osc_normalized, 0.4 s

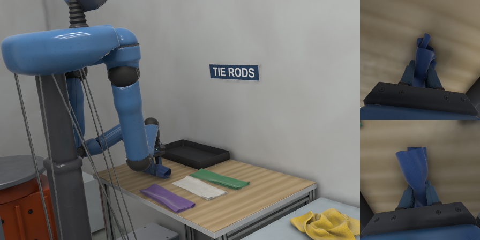R 350 62 886, 0 0 -100, -100 -8 0, 30. L 341 186 885, 0 0 -100, 100 7 0, 29. Base. Camera -689 -1557 1544, 59 78 -22, 78 -61 -9

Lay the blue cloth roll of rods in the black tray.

[0.067, 0.006, 0.001, -0.002, 0.001, -0.009, 0.46, 0.071, 0.006, 0.007, -0.001, 0.004, -0.014, 0.48, 0.000, 0.000, 0.000]
